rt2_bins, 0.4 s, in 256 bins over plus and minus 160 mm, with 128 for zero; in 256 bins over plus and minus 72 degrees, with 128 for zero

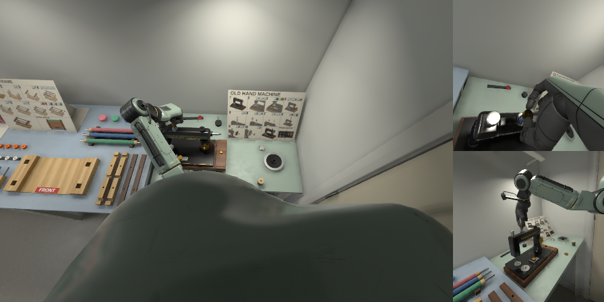R 661 27 271, -1 0 -100, 54 -84 0, 8, tips 20 36 129, 28 73 131, 8 54 76, -14 52 68. Base. Camera 90 -23 982, 43 -17 -88, -36 -93 0

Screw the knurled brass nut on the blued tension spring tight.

0 128 128 128 128 128 164 225 128 125 128 128 132 128 128 128 128 128 128 128 128 128 128
